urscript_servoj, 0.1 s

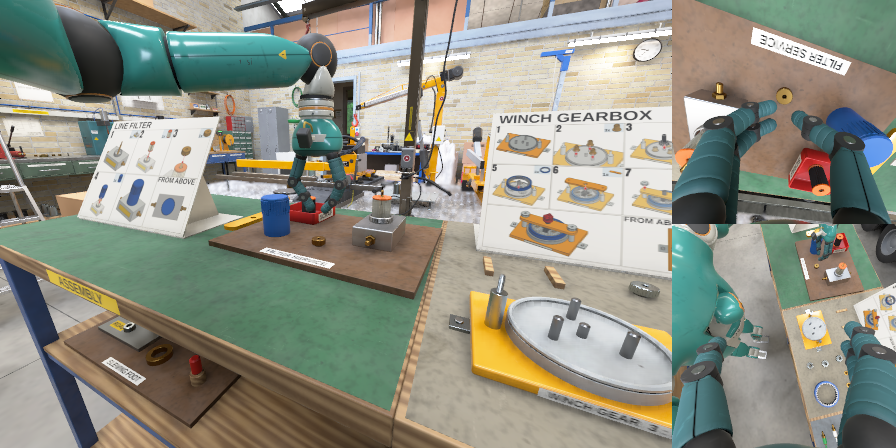R joints 100 55 -18 91 -55 110 -106, 366 -109 467, -10 62 -78, 99 17 1, 126, tips 0 -75 146, 12 74 147, -12 74 147. L joints 60 79 -39 89 -93 96 145, 481 432 96, 1 0 -100, -53 85 0, 16, tips 0 17 145, 12 -16 146, -12 -16 147. Torso joints 470. Base. Head 46 17. Camera 173 67 205, 66 69 -30, 72 -70 0
servoj([1.7516, 0.9596, -0.3170, 1.5887, -0.9562, 1.9138, -1.8556]) # right
rq_move(0) # right
set_thumb([0.000, -0.075, 0.146]) # right
set_index([0.012, 0.074, 0.147]) # right
set_middle([-0.012, 0.074, 0.147]) # right
servoj([1.0485, 1.3755, -0.6780, 1.5599, -1.6283, 1.6775, 2.5329]) # left
rq_move(223) # left
set_thumb([0.000, 0.017, 0.145]) # left
set_index([0.012, -0.016, 0.146]) # left
set_middle([-0.012, -0.016, 0.147]) # left
set_torso([0.470])
set_base([0.000, 0.000, 0.0000])
set_head([0.8012, 0.3035])

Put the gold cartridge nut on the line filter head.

servoj([1.0258, 1.3702, -0.6832, 1.5638, -1.6387, 1.6516, 2.5331]) # left
rq_move(210) # left
set_thumb([0.000, 0.021, 0.145]) # left
set_index([0.012, -0.020, 0.146]) # left
set_middle([-0.012, -0.020, 0.147]) # left
set_base([0.000, 0.000, 0.0001])
set_head([0.7987, 0.3026])
